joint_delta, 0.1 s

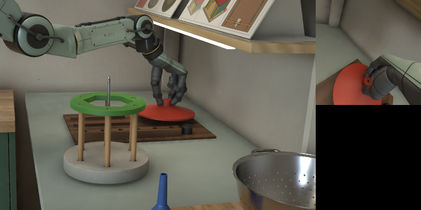R joints -2 46 52 -7 -62 12, 868 30 75, 0 0 -100, 99 -14 0, 22, tips 20 34 148, 31 75 150, 7 74 149, -13 51 68. Torso joints 733. Base. Camera -92 -1070 436, 62 74 -25, 77 -63 5

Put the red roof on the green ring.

R508476591509433483486t501517495i498493498m500493497r500500500 B500500500
